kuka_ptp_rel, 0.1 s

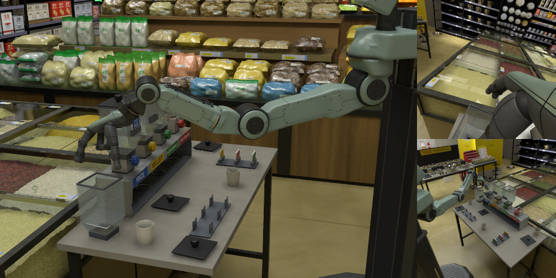R joints 2 72 45 -10 -77 45, 955 -37 965, 23 26 -94, 75 -67 0, 115, tips 20 -13 147, 31 125 149, 9 126 150, -13 49 79. Torso joints 424. Base. Camera 1031 1436 1512, -26 -91 -32, -96 28 -1

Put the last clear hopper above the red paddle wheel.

PTP_REL {A1 -0.02, A2 -0.82, A3 0.46, A4 -0.02, A5 0.34, A6 0.08}
